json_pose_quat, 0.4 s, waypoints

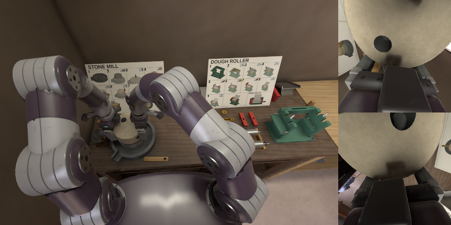R 396 97 125, -1 -1 -100, 100 -4 -1, 94. L 401 240 122, 0 0 -100, -100 3 0, 94. Base. Camera 18 -1 796, 57 -4 -82, -6 -100 0
{"right": {"position": [0.396, 0.097, 0.125], "rotation": [0.002, -0.720, -0.694, 0.008], "gripper": 0.094}, "left": {"position": [0.401, 0.240, 0.122], "rotation": [0.002, 0.696, -0.718, 0.000], "gripper": 0.094}, "base": [0.000, 0.000, 0.000]}

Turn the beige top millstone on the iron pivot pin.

{"right": {"position": [0.416, 0.109, 0.132], "rotation": [0.001, -0.606, -0.795, 0.001]}, "left": {"position": [0.383, 0.231, 0.129], "rotation": [0.000, 0.797, -0.604, 0.000]}}
